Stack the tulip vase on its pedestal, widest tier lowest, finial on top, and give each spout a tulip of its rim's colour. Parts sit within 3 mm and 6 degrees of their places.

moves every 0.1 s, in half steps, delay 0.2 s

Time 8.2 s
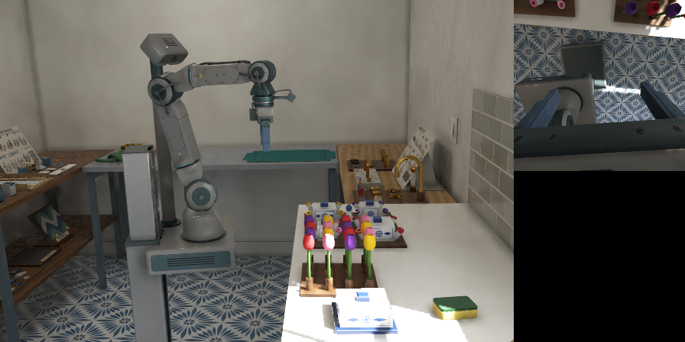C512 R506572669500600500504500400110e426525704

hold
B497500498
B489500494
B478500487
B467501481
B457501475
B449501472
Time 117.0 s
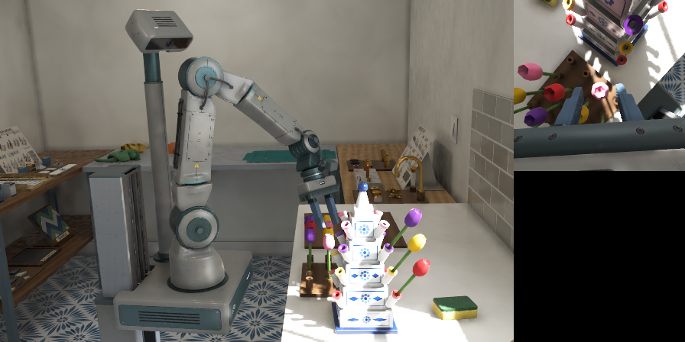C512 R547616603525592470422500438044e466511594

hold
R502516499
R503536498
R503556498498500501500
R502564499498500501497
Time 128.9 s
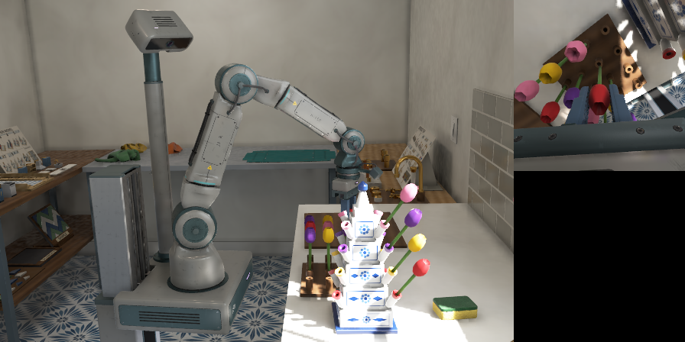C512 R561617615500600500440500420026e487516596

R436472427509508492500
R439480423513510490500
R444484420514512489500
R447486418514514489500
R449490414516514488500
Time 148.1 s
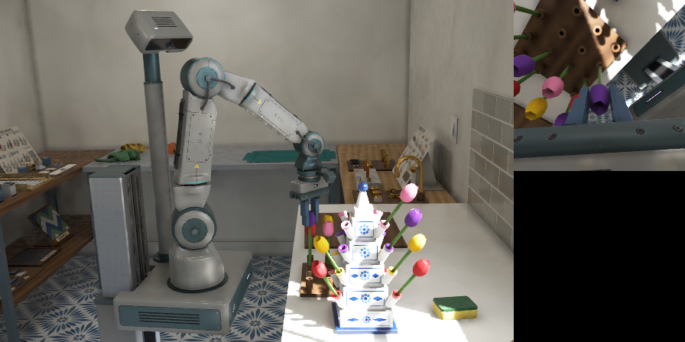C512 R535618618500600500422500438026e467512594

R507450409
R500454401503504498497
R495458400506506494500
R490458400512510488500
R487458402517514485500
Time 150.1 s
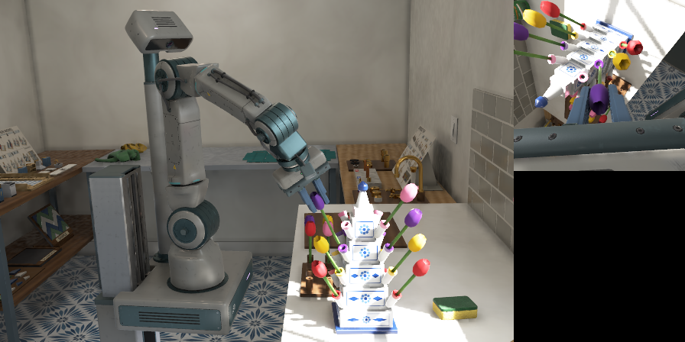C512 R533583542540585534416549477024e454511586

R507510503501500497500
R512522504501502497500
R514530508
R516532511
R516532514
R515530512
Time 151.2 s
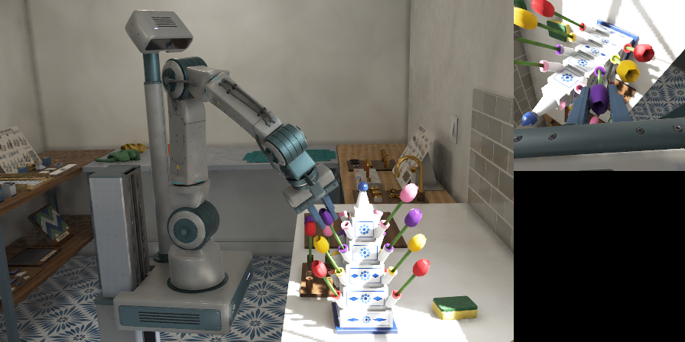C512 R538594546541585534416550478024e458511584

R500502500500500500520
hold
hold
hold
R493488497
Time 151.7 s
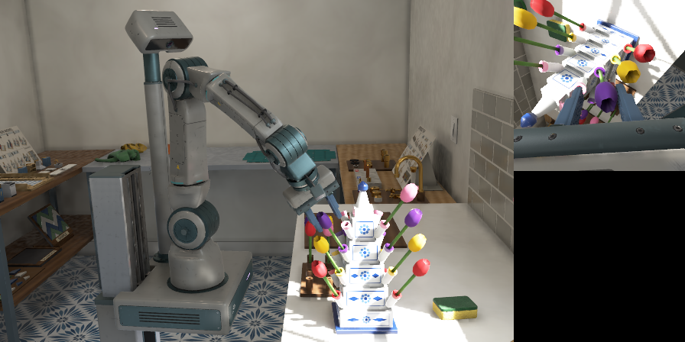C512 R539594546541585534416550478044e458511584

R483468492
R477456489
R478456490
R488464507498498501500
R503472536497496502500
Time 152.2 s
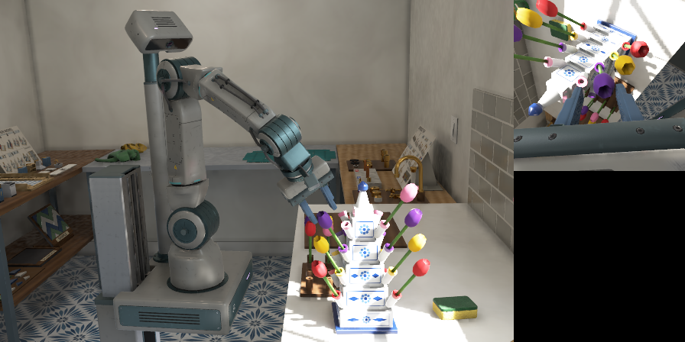C512 R535588544541585534416550478044e455511585

R518482564493490504500
R532494586488484507500
R545506597486480511500
R550514596482478513500
R552522592481476512500
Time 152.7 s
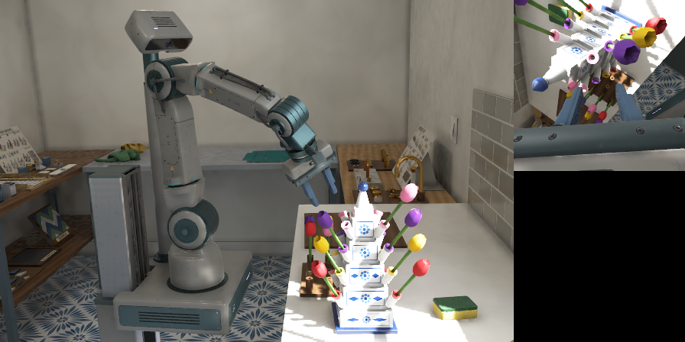C512 R539583559535589531416544467044e448511588

R554528589481474512500
R555534586481474514500
R558536584481474514500
R557540582480474513500
R555544579481476512500
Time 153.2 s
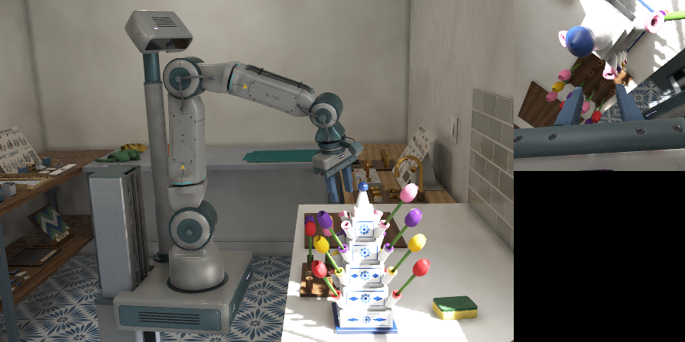C512 R553590583517597519423525442044e458511588

R556550576481478512500
R557554573484478512500
R556560571487480510500e591528533
R551566567490486506500
R540562553492492502500
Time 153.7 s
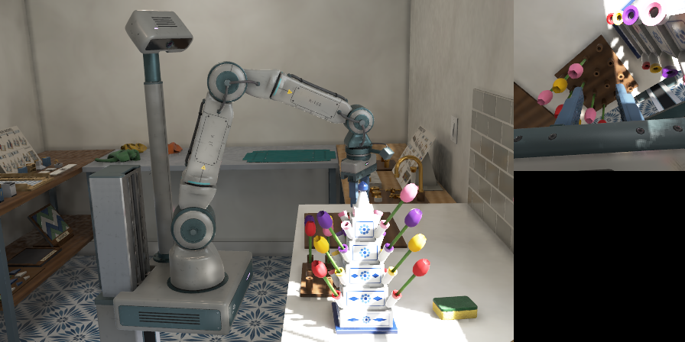C512 R570605606501600503437503422044e488516595

R523554530
R510536513
hold
R500502500
hold
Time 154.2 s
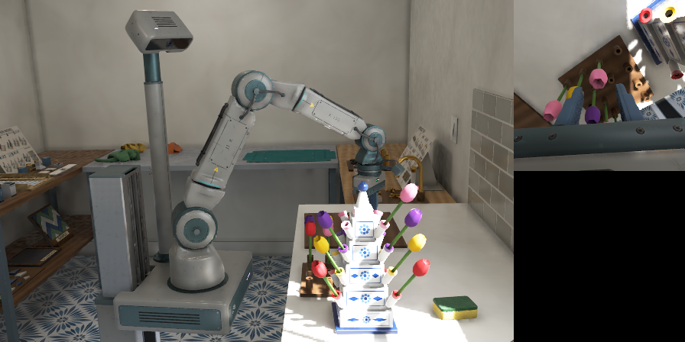C512 R576617614500600500440500420044e498521599

hold
hold
R500516500
R501536502500498500500
R503556501
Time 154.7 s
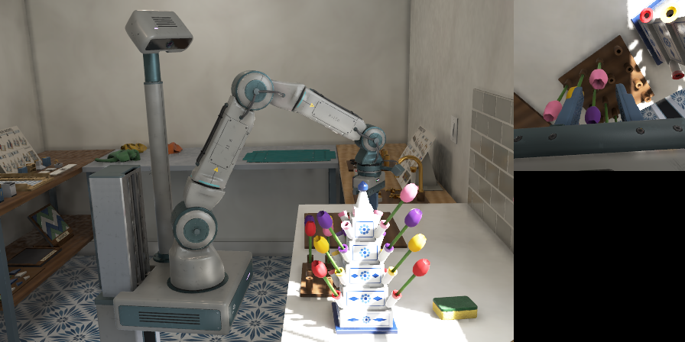C512 R576617614500600500440500420044e498521599

R500564500500500500497
R500556500
R500538500500500500497
R500518500
R499506498500500500497
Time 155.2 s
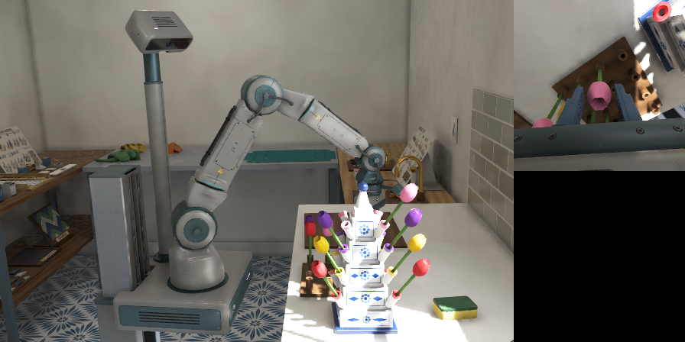C512 R577631614500600500440500420038e504525600

hold
R500500500500500500497
hold
R500498500500500500497
hold
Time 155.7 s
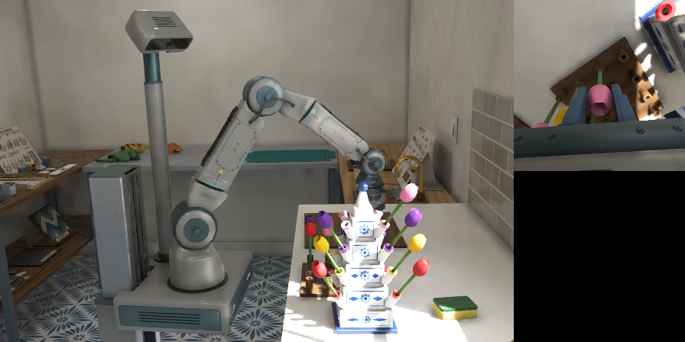C512 R577633614500600500440500420032e505525601

R500500500500500500497
R500500500
R500496500500500500497
R500474500
R499448498500500500497
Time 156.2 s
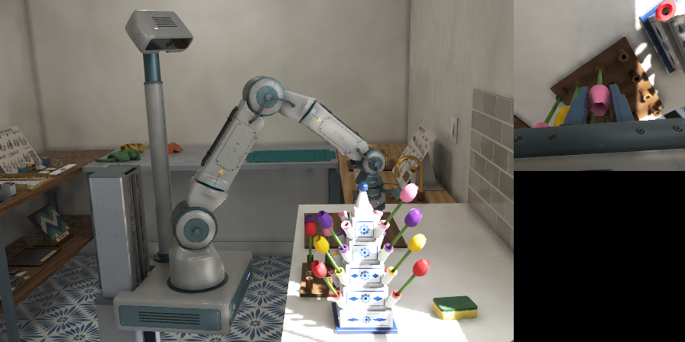C512 R577632614500600500440500420028e505525601

R498420497502500499500
R496400493503500498500
R488392481506500494497
R481396469506500491500
R472402458508500490500
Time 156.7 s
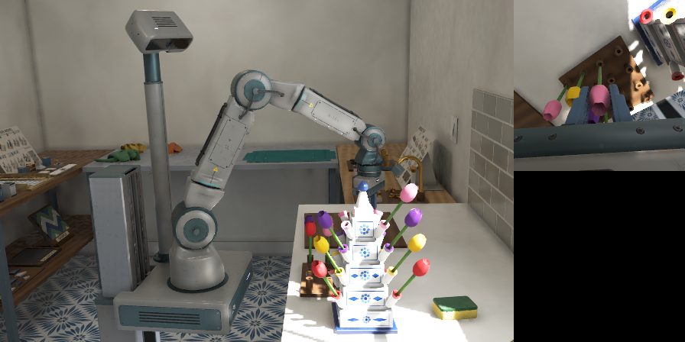C512 R576613613501600502440502420026e498521599

R465408451510500489500
R458414446511500487500
R454418441511500487500
R451422439512500488500
R451428436512500488500
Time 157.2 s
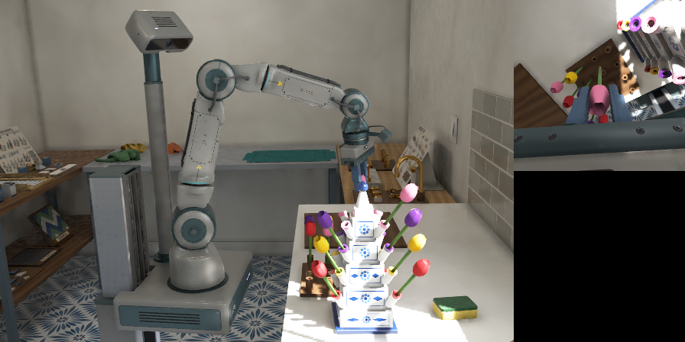C512 R567588600513599510441516421025e476513592

R448434431511500487500
R444438429511500487500
R444446424511500487500
R444452420511500487500
R445460414512500488500
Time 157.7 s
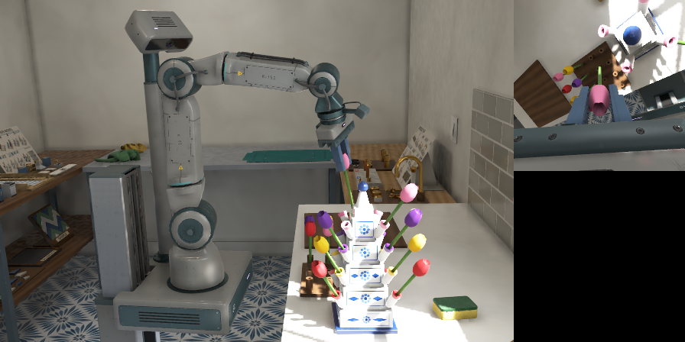C512 R552569582525595521445532423025e454511589

R446468411512500488500
R450482407510500489500
R456496405508500490500
R468516409508500490500
R481532420506500491500
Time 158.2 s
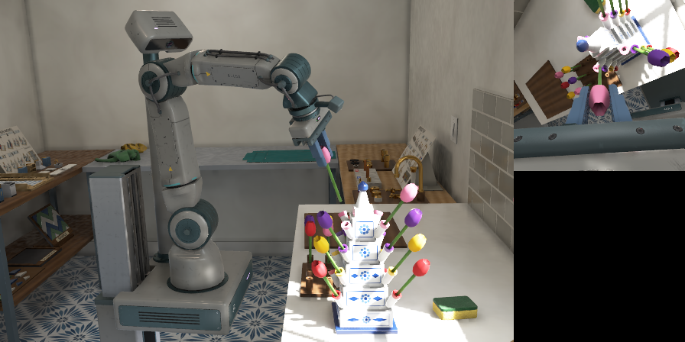C512 R538561558536588531449546427025e444512588

R495536449
R504530479
R504518495
hold
hold
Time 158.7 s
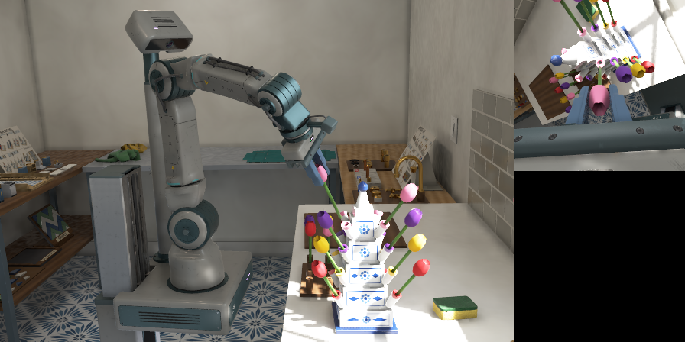C512 R535568544540585534452551429025e450511586

hold
R507510503499502498500
R511520507500502496500
R513528511500502496500
R515532512
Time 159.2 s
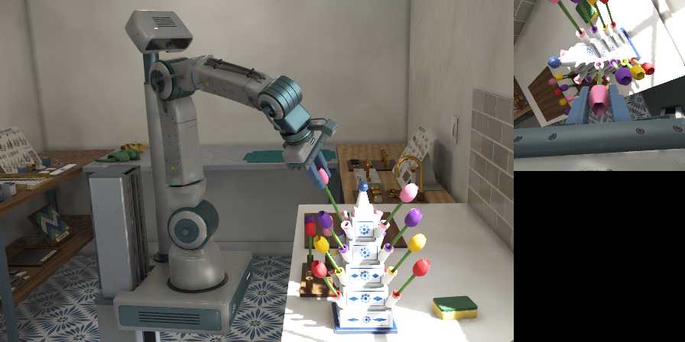C512 R536570544541585533452551429025e450511586

R516534514
R516532511
R512524509
R507514507
R502508503
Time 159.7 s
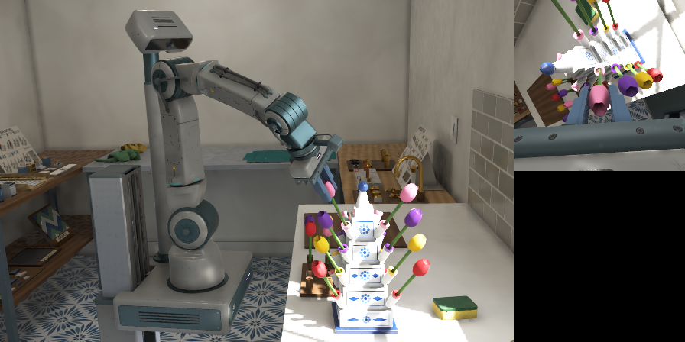C512 R540579547542584533452552429025e452511586

hold
R500500500
hold
R500498500500500500519
hold
R500500500
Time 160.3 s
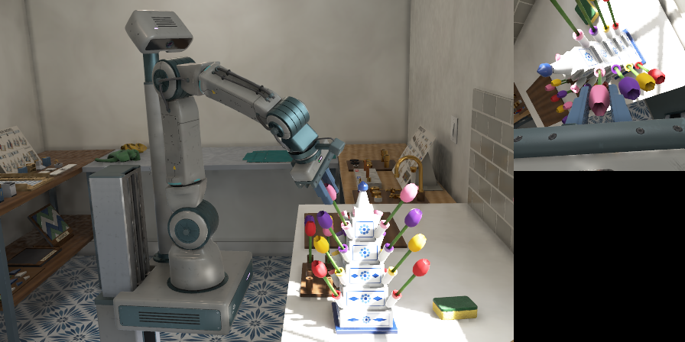C512 R540580548542584533452552429025e452511586

hold
R499498498
R492480491
R484462482
R479454480500498500500
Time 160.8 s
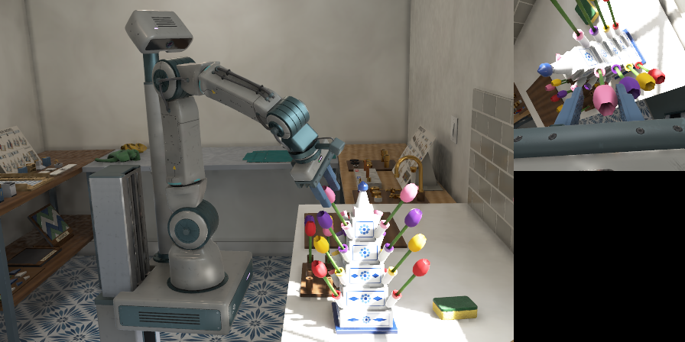C512 R540580548542584533452552429044e452511586

R478458488
R475472513496492500500
R470486542493484500500
R468500574490476499500e430508508
R473516594486472499500
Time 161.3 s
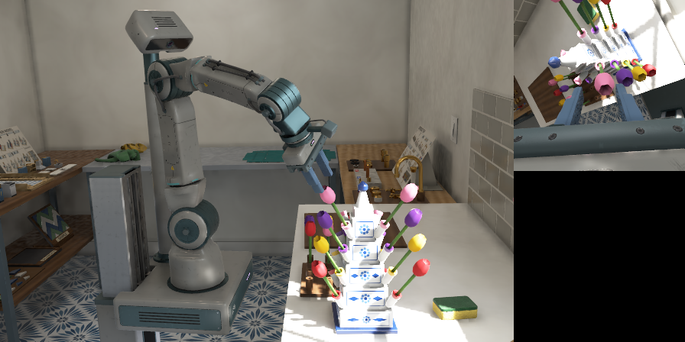C512 R535570546541585533454551427044e448511587

R485528598484468500500
R493534596484466500500
R502536591486466499500
R504538587486466499500
R506538583486466499500
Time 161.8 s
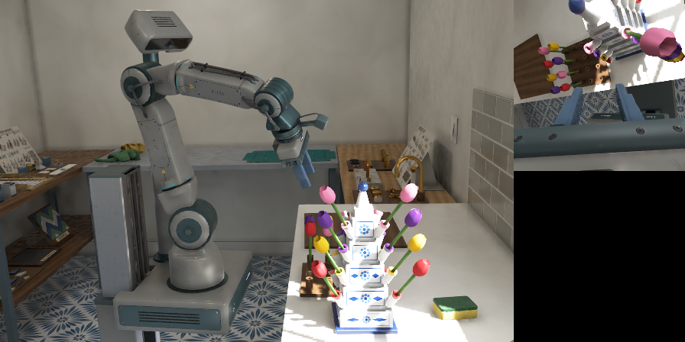C512 R529576571532589531479539410044e431514589

R510540581486466499500
R512542577483466499500
R512542577483466499500
R512542577486466499500
R514544576486466499500
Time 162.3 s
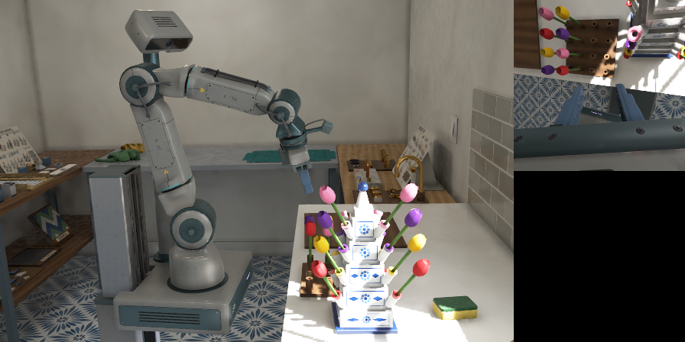C512 R531586591524593527506526404044e432514588

R514548576486466499500
R515550578486466499500
R515552582485466498500
R513554583485466498500
R509558584486468499500
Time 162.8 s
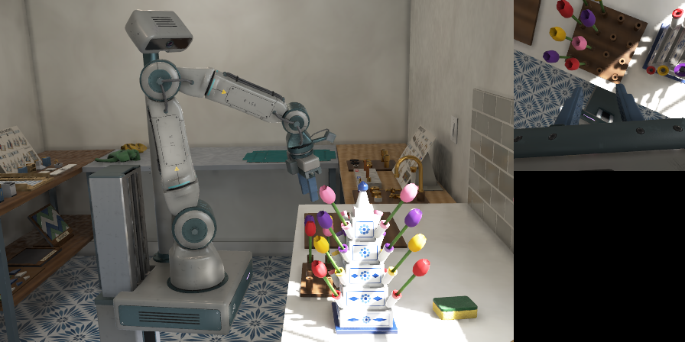C512 R535598612517597519537512408044e444511588

R507560576488472500500
R502554553493480500500
R500540526496490498500
R498520508499496498500
R498506501
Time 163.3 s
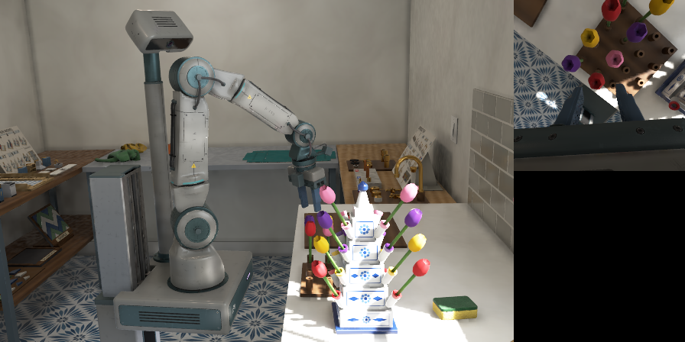C512 R537614632513599511561501420044e462511594

hold
hold
R499516498
R499536498
R500556500
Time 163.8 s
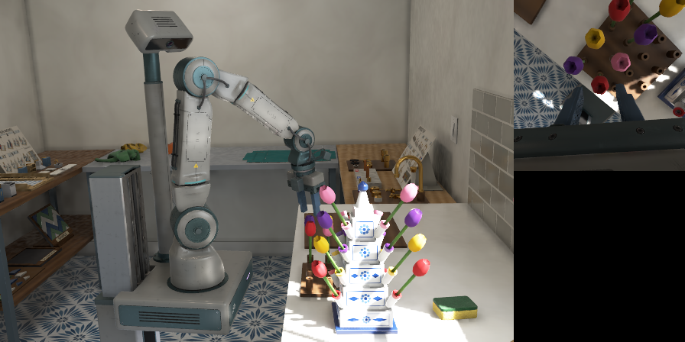C512 R537616634514598511562500422044e463511594

R500564500500500500497
R499554498
R499538498500500500497
R499520498
R500506500500500500497
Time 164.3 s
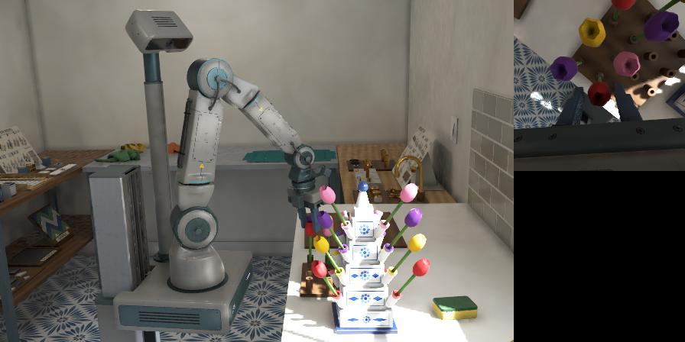C512 R537631633513599511562500422039e474513597

hold
R500498500500500500497
hold
R500500500500500500497
R500500500
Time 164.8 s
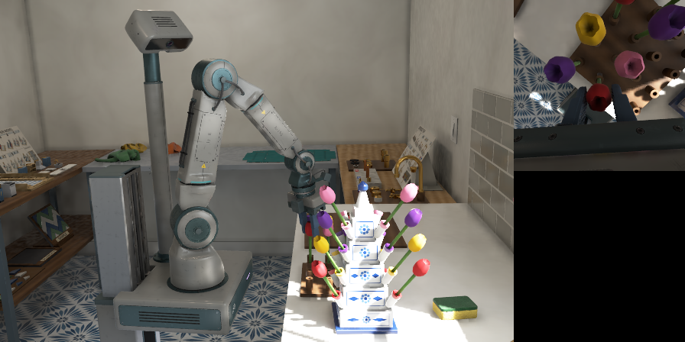C512 R537632633513599511562500422033e474513598

R500500500500500500497
hold
R500496500
R500476500500500500497
R500454500
R500440500
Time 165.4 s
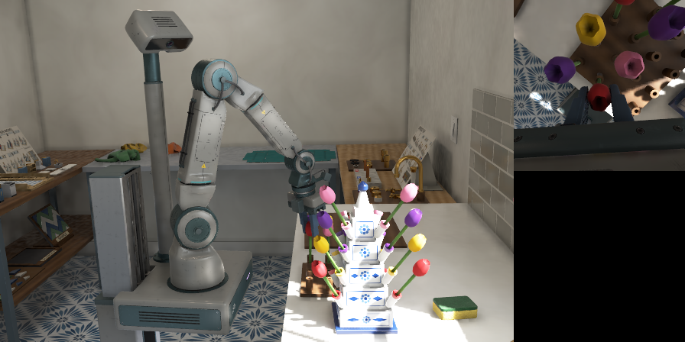C512 R537632633513599511562500422028e474513597

R502436496500500500497
R513444483497500502500
R524456466493500507500
R549468449489500513497
R569474437485500518500
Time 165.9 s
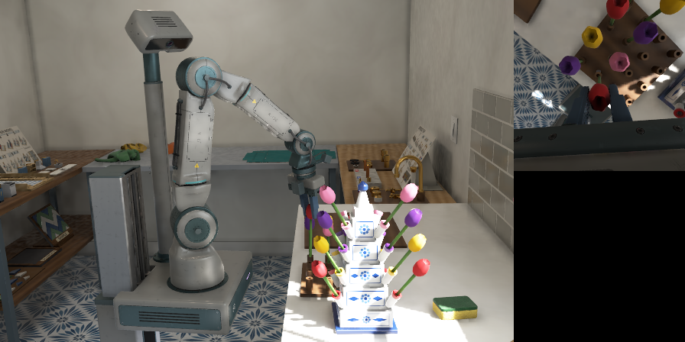C512 R538617632513599510562500422025e465511594

R581482436482500520500
R586486441480500521500
R588490444480500521500
R590494447481500523500
R592496451480500521500
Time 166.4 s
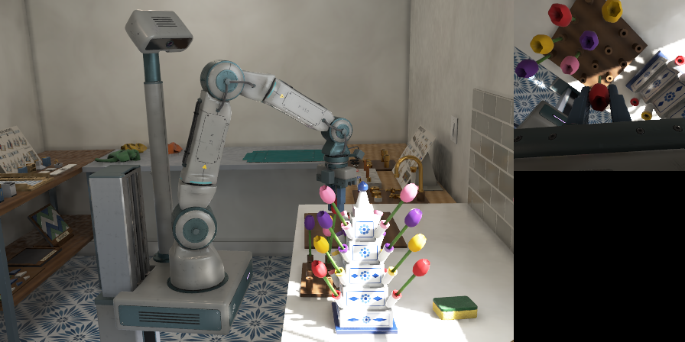C512 R556610617496600496562499422024e482515596

R593498452480500521500
R592498455484500519500
R593498457486500516500
R584502458491498508500
R570506464495498503500
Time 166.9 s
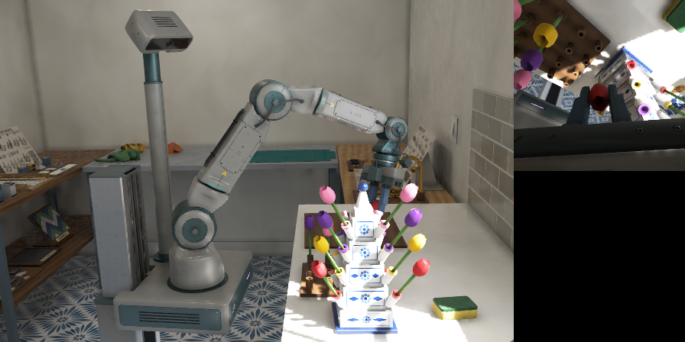C512 R583609602474594478562498422024e518534599

R540510473
R516514483
R502510492
hold
hold
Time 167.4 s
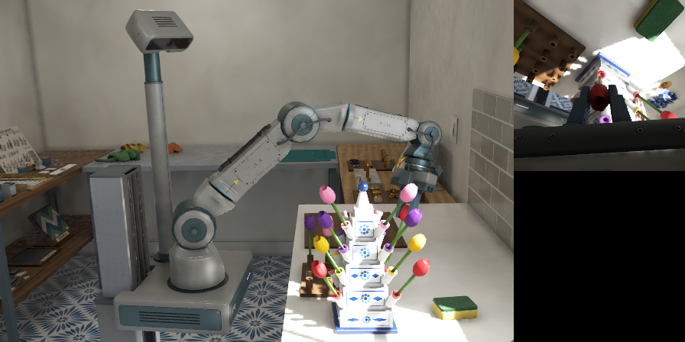C512 R596611595472592474563498422024e527543598

hold
R494508494501500497500
R490520487502500496500
R486528485
R484532486
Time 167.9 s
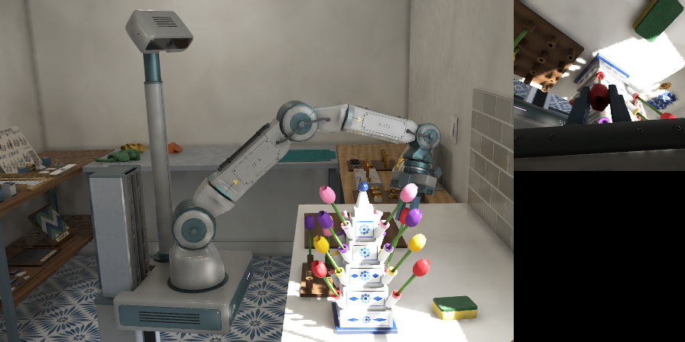C512 R595613594473593474563497422024e526542598

R485532488
R485528488
R489522490
R493516493
R495508496
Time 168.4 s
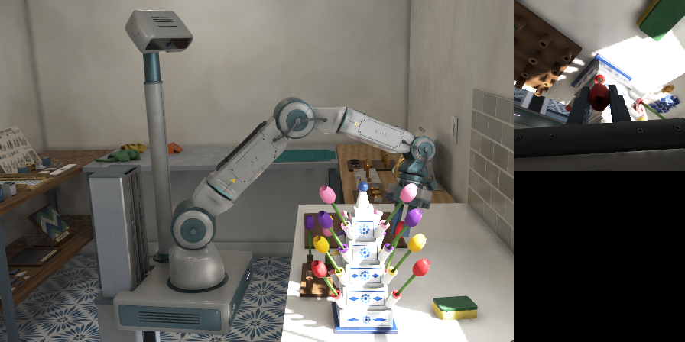C512 R591621590473593475563497422024e524540596

hold
R498504497500500500500
hold
R500500500
hold
R500500500500500500497
hold
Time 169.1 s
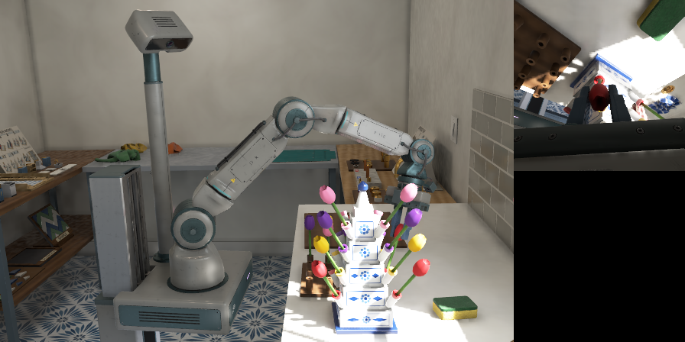C512 R591622590474593475563497422024e524539596

R499500498500500500520
hold
hold
hold
R501498502
R502484503
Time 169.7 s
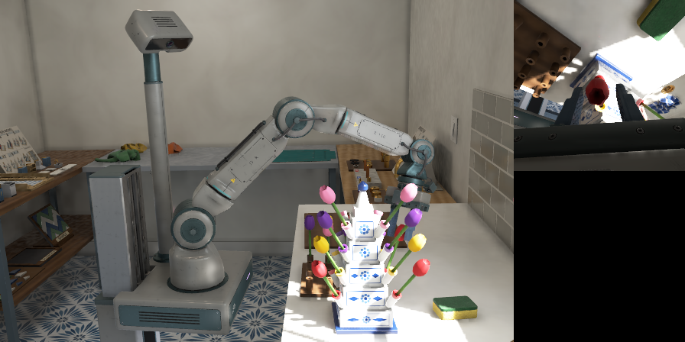C512 R591622590474593475563497422044e524539596

R506464506
R508450509
R508448514503500498500
R500448535509500492500
R488450557514500484500
